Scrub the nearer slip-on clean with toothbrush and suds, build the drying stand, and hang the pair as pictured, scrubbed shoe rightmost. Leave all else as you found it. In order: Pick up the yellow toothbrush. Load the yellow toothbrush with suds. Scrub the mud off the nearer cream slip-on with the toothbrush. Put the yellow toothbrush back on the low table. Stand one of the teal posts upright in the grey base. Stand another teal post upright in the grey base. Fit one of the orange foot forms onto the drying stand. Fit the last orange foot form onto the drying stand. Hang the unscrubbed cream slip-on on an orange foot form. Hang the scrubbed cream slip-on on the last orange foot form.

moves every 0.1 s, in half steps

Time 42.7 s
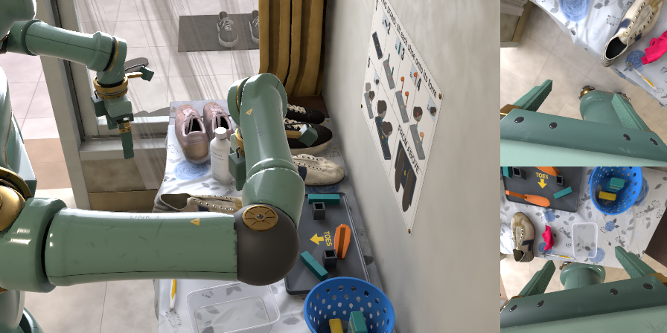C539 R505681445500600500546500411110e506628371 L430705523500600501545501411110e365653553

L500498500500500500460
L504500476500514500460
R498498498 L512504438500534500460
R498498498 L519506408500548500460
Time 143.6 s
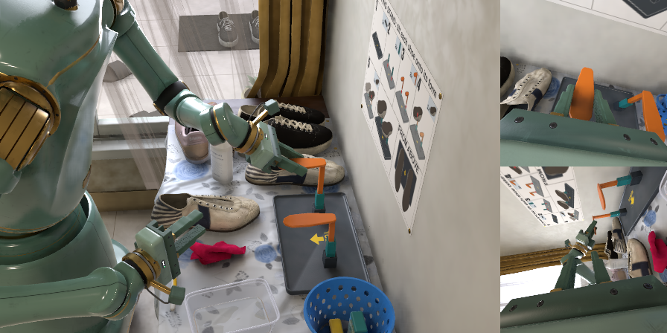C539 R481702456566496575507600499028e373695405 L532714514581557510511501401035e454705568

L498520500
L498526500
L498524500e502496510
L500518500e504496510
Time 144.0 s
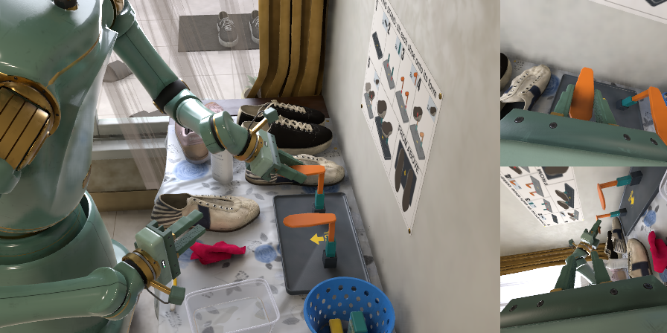C539 R481702456566496575507600499028e373695405 L532719514582557510511501401035e454705569

L500512500
hold
hold
L498502502500500502540
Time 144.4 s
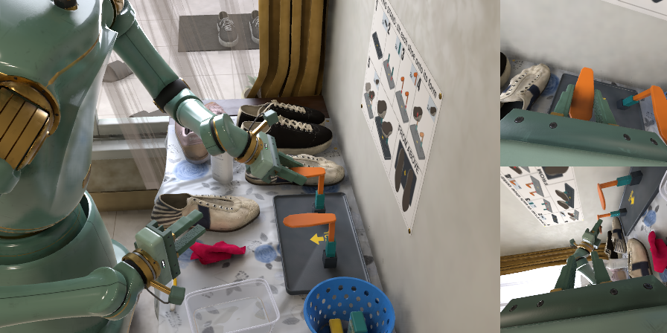C539 R481702456566496575507600499028e373695405 L532720514582557510511501401040e454705570

L498502502500500502540
L500498500500500502539
hold
L500498500
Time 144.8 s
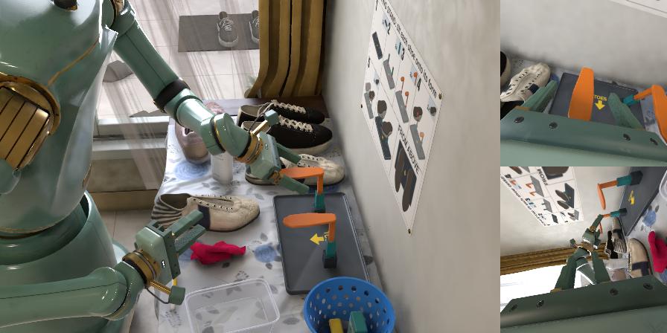C539 R481702456566496575507600499028e373695405 L532720514581558510511502401095e454705570

hold
L496494500
L478472500
L460448504500500502500
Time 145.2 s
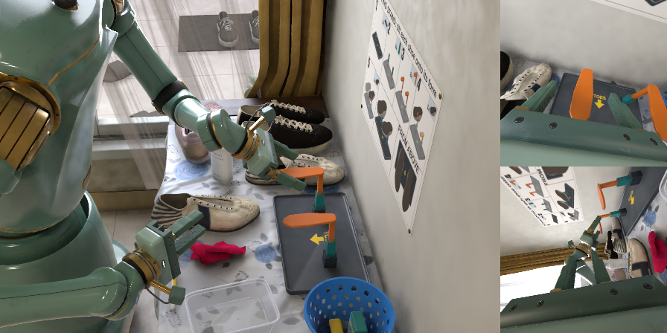C539 R481702456566496575507600499028e373695405 L529716514581558510511501401095e453705569

L460444522500500508500
L472456546500500514500e482506506
L490474574500500522500e490502522
L503488594498500530500e494498526
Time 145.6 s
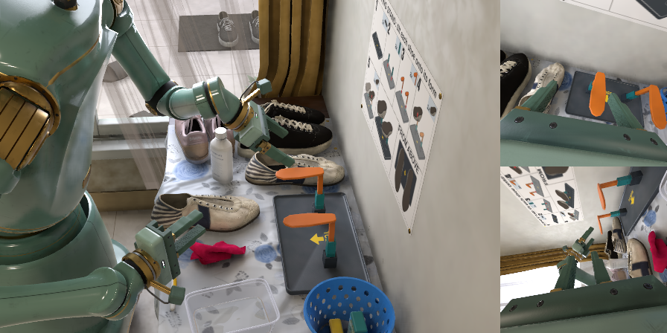C539 R481702456566496575507600499028e373695405 L524708525573568509510502401095e448707571

L511498602498500536500e498496522
L511504604498500540500e506494510
L509512600498500544500e516494496
L509518594496500548500e528492480
